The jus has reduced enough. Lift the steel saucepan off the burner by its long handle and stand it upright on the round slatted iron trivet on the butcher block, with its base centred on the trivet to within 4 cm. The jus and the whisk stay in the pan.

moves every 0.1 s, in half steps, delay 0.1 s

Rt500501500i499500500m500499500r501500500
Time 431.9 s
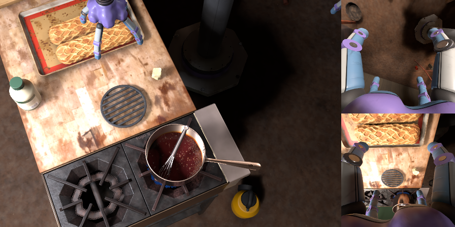C569 R460811447500600500592500461196t500390679i609500679m500609679r391500679 L690811472500600500400500490196t500610679i610500679m500390679r390500679

R509502491496504493500t500512500i488500500m500488500r512500500
R522504478491508480500
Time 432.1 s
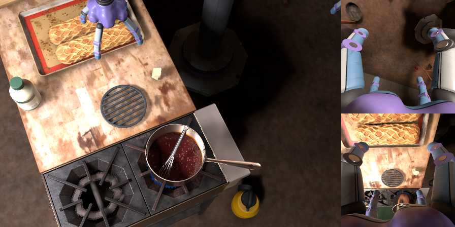C569 R460811446500600500592500461196t500392679i608500679m500608679r392500679 L690811472500600500400500491196t500610679i610500679m500390679r390500679

R533506468488512470500t500510499i489500499m500490499r510500499
R537504463487512468500t500506499i490500499m500490499r510500499
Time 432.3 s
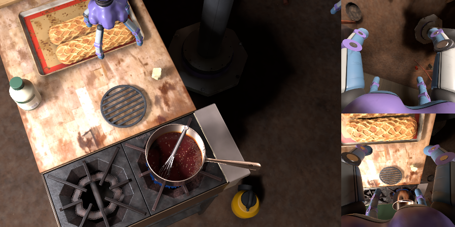C569 R463812444509600496590490458176t500402679i598500679m500598679r402500679 L690811472500600500400500491196t500610679i610500679m500390679r390500679

R539504462487512468500t500505500i489500500m500489500r511500500
R536504462488512470500t500505500i488500500m500488500r512500500
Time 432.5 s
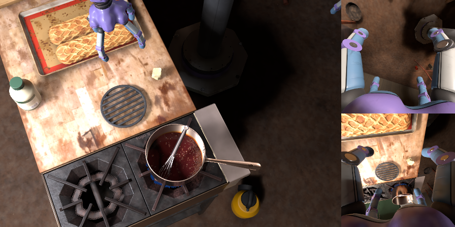C569 R467812440520598491586478454166t500406679i591500679m500592679r408500679 L690811472500600500400500491196t500610679i610500679m500390679r390500679

R536506462488512470500t500507500i487500500m500487500r513500500
R537504459488512470500t500508500i488500500m500488500r512500500
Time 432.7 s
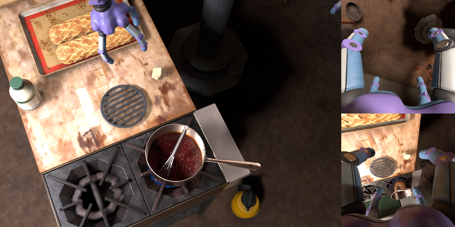C569 R471813436529595486581467452156t500409679i584500679m500584679r416500679 L690811472500600500400500491196t500610679i610500679m500390679r390500679

R541504454487512468500t500509500i488500500m500488500r512500500
R542504452489512467500t500509500i488500500m500488500r512500500
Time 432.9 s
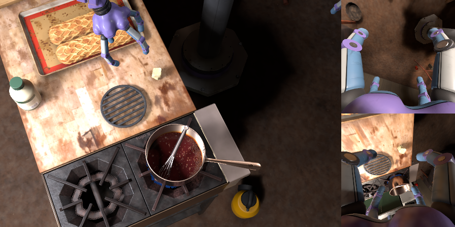C569 R476813432539590481575457450142t500415679i576500679m500577679r423500679 L690811472500600500400500491196t500610679i610500679m500390679r390500679

R543504451489512467500t500509500i488500500m500488500r512500500
R545504450489514467500t500509500i488500500m500488500r512500500
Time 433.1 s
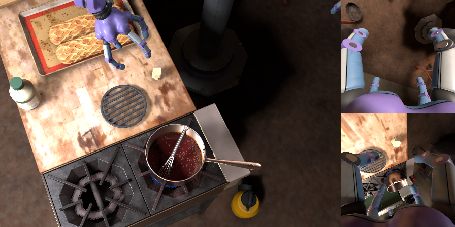C569 R480813426549584475567446449129t500421679i569500679m500569679r431500679 L690811472500600500400500491196t500610679i610500679m500390679r390500679

R543504451489514467500t500509500i488500500m500488500r512500500
R545502450490512466500t500511500i495500500m500490500r510500500
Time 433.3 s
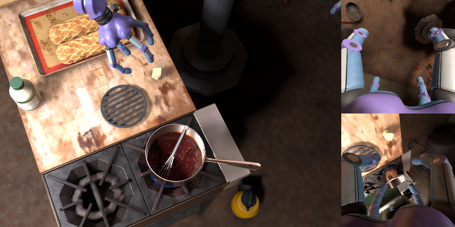C569 R485813421556577470558437448116t500427679i562500679m500562679r438500679 L690811472500600500400500491196t500610679i610500679m500390679r390500679

R543502446490512466500t500512500i495500500m500495500r505500500
R546504447490514466500t500512500i496500500m500497500r503500500
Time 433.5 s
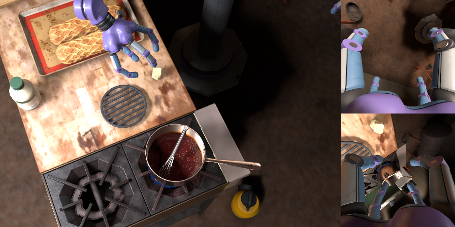C569 R490813416564569465547429447103t500434679i558500679m500556679r444500679 L690811472500600500400500490196t500610679i610500679m500390679r390500679

R546502447490514466500t500504500i498500500m500498500r502500500
R543504446490514466500t500509498i483500496m500483496r517500496
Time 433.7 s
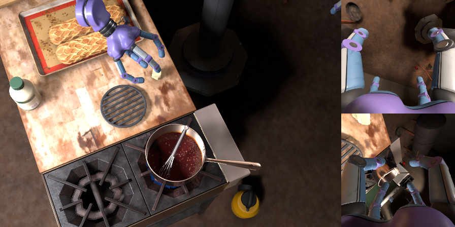C569 R495813410570560460536423448094t500441679i555500679m500555679r445500679 L690811472500600500400500491196t500610679i610500679m500390679r390500679

R545502445490512466500t500502500i498500500m500498500r502500500
R546502447492514465500t500513498i484500496m500485496r515500496
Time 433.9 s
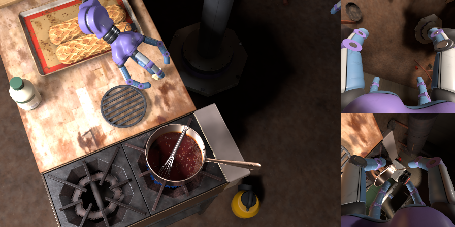C569 R500813405575550455524418449082t500445678i547500677m500546677r454500677 L690811472500600500400500491196t500610679i610500679m500390679r390500679

R546502447492514465500t500501501i507500502m500508502r492500502
R546502447492514465500
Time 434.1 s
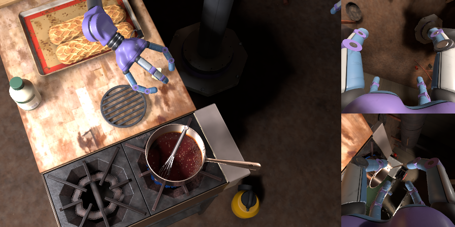C569 R505813399578539451511414450073t500450677i543500677m500543676r457500676 L690811472500600500400500491196t500610679i610500679m500390679r390500679

R545500445492514465500
R545500445493514467500
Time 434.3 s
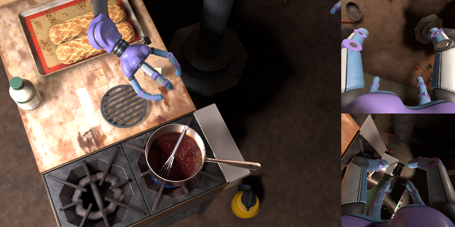C569 R510812393580528447498413452084t500447679i551500679m500551679r449500679 L690811472500600500400500491196t500610679i610500679m500390679r390500679

R545500445495514466500
R546498447495516466500
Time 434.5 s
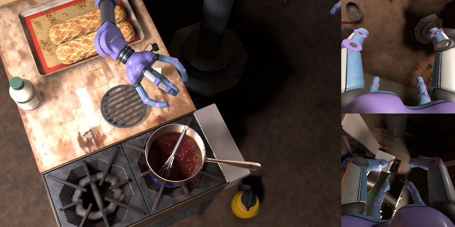C569 R515812387580517443486413454087t500447679i553500679m500553679r447500679 L690811472500600500400500491196t500610679i610500679m500390679r390500679

R545498445497516465500
R543498446498516467500
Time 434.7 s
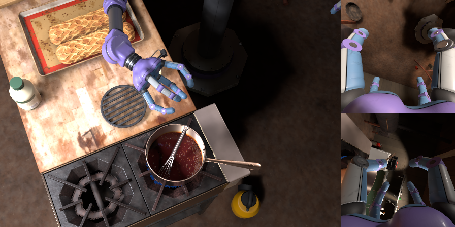C569 R520811381578506438472415456087t500447679i553500679m500553679r447500679 L690811472500600500400500491196t500610679i610500679m500390679r390500679

R544496443498514467500
R544496443498514467500
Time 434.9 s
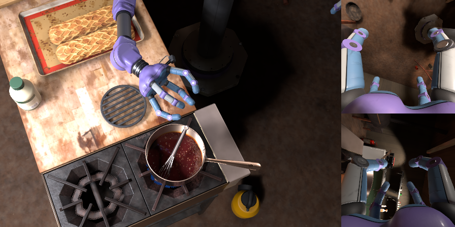C569 R524810375575497434460419458087t500447679i553500679m500553679r447500679 L690811472500600500400500491196t500610679i610500679m500390679r390500679

R542496444499516466500
R539496446501516465500
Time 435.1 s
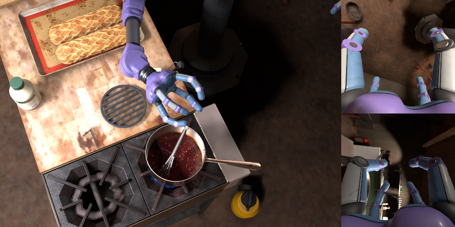C569 R529809369572488431449424460087t500447679i553500679m500553679r447500679 L690811472500600500400500491196t500610679i610500679m500390679r390500679

R538496449504516466500
R538498453504516466500
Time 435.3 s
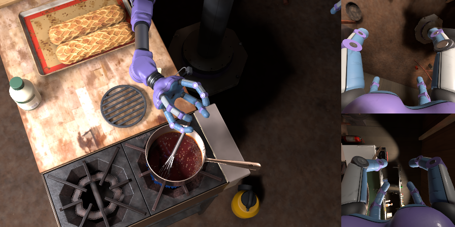C569 R533809364566479428437432463087t500447679i553500679m500553679r447500679 L690811472500600500400500491196t500610679i610500679m500390679r390500679

R537500459505518468500
R533506465505518468500
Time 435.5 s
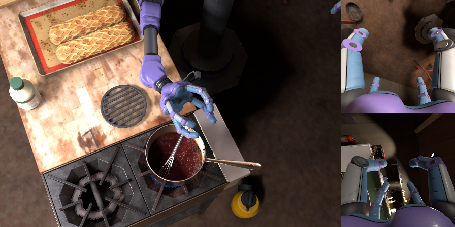C569 R537808359559473424428440465087t500447679i553500679m500553679r447500679 L690811472500600500400500491196t500610679i610500679m500390679r390500679

R532506471506518469500
R531508474508518468500
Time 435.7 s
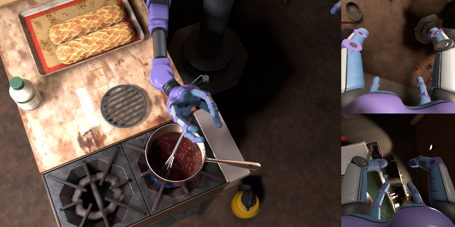C569 R540808355551468420419450469087t500447679i553500679m500553679r447500679 L690811472500600500400500491196t500610679i610500679m500390679r390500679

R530508476510518469500
R527514478513518470500
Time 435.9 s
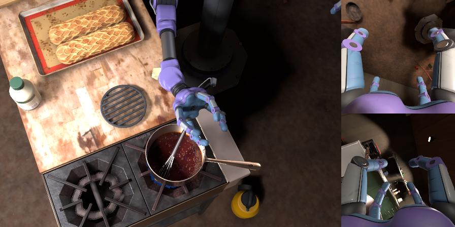C569 R543809352542465416412460472087t500447679i553500679m500553679r447500679 L690811472500600500400500491196t500610679i610500679m500390679r390500679

R524516482513516470500
R522516483515516469500
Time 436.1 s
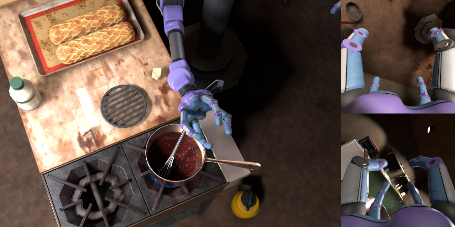C569 R546810350533465412407471476087t500447679i553500679m500553679r447500679 L690811472500600500400500491196t500610679i610500679m500390679r390500679

R521518484518516471500
R520518487519514473500
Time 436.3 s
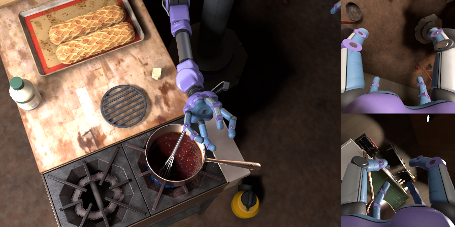C569 R548812348525467409404483480087t500447679i553500679m500553679r447500679 L690811472500600500400500491196t500610679i610500679m500390679r390500679

R518518488521512472500
R516520489521512472500
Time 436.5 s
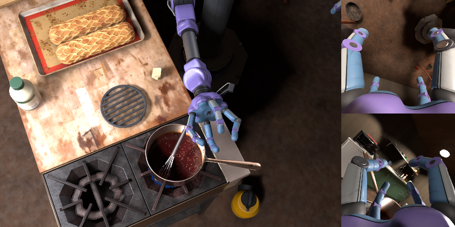C569 R550814346518472406402494483087t500447679i553500679m500553679r447500679 L690811472500600500400500491196t500610679i610500679m500390679r390500679

R515518489524510473500
R514518492525508475500
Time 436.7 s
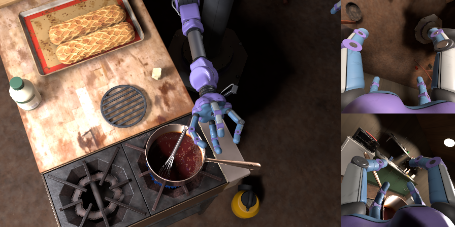C569 R551816345511478403401505487087t500447679i553500679m500553679r447500679 L690811472500600500400500491196t500610679i610500679m500390679r390500679

R514518492528504475500
R512518493528502475500
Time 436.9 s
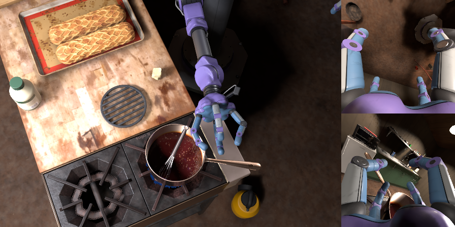C569 R552819344507486401402515490087t500447679i553500679m500553679r447500679 L690811472500600500400500491196t500610679i610500679m500390679r390500679

R510518494528500475500
R511518496529498477500
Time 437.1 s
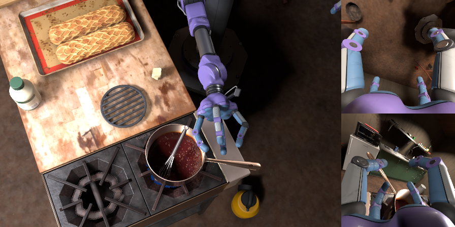C569 R554821343506495400403525493087t500447679i553500679m500553679r447500679 L690811472500600500400500491196t500610679i610500679m500390679r390500679

R510518497529496479500
R508516498529494479500
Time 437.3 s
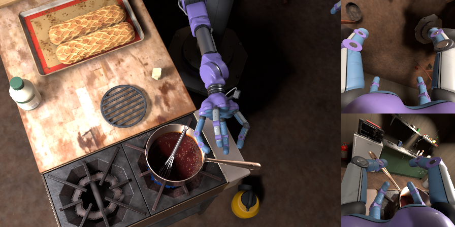C569 R555823343507505400406533495087t500447679i553500679m500553679r447500679 L690811472500600500400500491196t500610679i610500679m500390679r390500679

R504514500526494481500
hold
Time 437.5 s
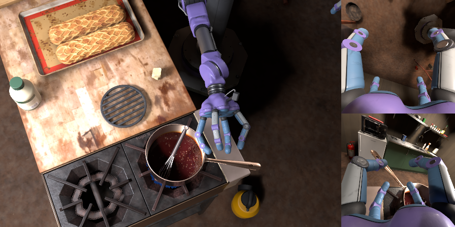C569 R556825343510514402409541497087t500447679i553500679m500553679r447500679 L690811472500600500400500491196t500610679i610500679m500390679r390500679

hold
R502500499
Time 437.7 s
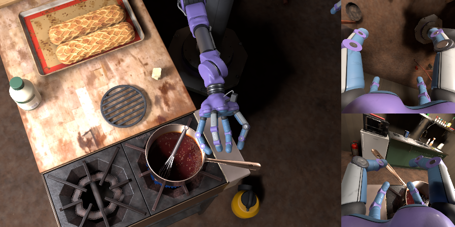C569 R556826343511518402410543497087t500447679i553500679m500553679r447500679 L690811472500600500400500491196t500610679i610500679m500390679r390500679

hold
R501500497t500503500i496500500m500496500r504500500
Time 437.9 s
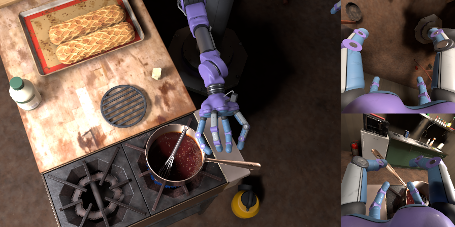C569 R556826343511518402410543497087t500447679i553500679m500553679r447500679 L690811472500600500400500491196t500610679i610500679m500390679r390500679

R501504481t500505500i495500500m500495500r505500500
R503512457i495500500m500495500r505500500
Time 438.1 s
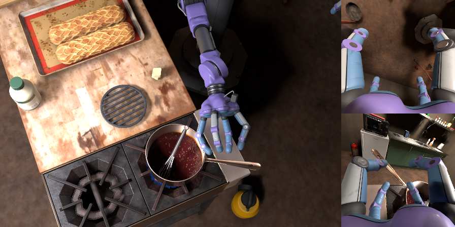C569 R556826343511518402410543497084t500448679i552500679m500552679r448500679 L690811472500600500400500491196t500610679i610500679m500390679r390500679

R503514439t500505500i495500500m500495500r505500500
R502510435500502500500t500505500i495500500m500495500r505500500
